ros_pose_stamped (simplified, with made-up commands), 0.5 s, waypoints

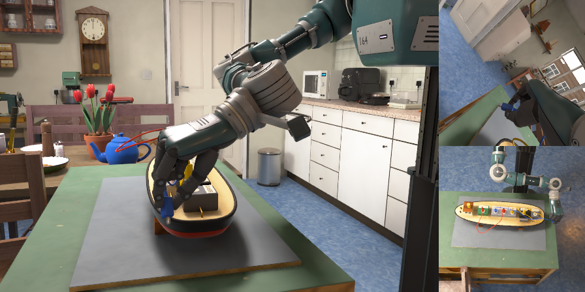R 513 233 962, 37 -10 -92, 85 44 29, 1, tips 15 36 125, 16 60 125, 6 45 63, -10 43 56, -22 41 51. Camera 496 734 1136, -11 -98 -19, -99 11 0
pose: {position: {x: 0.5128, y: 0.2332, z: 0.9615}, orientation: {x: 0.524, y: 0.829, z: 0.058, w: 0.189}}
gripper: {position: 0.0010}
thumb: {thumb_x: 0.0147, thumb_y: 0.0364, thumb_z: 0.1246}
index: {index_x: 0.0155, index_y: 0.0599, index_z: 0.1255}
middle: {middle_x: 0.0064, middle_y: 0.0450, middle_z: 0.0626}
ring: {ring_x: -0.0100, ring_y: 0.0425, ring_z: 0.0559}
little: {little_x: -0.0219, little_y: 0.0414, little_z: 0.0509}

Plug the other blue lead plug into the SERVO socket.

pose: {position: {x: 0.4856, y: 0.2039, z: 1.0045}, orientation: {x: 0.268, y: 0.904, z: 0.057, w: 0.329}}
gripper: {position: 0.0000}
thumb: {thumb_x: 0.0186, thumb_y: 0.0658, thumb_z: 0.1111}
index: {index_x: 0.0214, index_y: 0.0308, index_z: 0.1118}
middle: {middle_x: 0.0064, middle_y: 0.0450, middle_z: 0.0625}
ring: {ring_x: -0.0104, ring_y: 0.0420, ring_z: 0.0564}
little: {little_x: -0.0216, little_y: 0.0414, little_z: 0.0509}
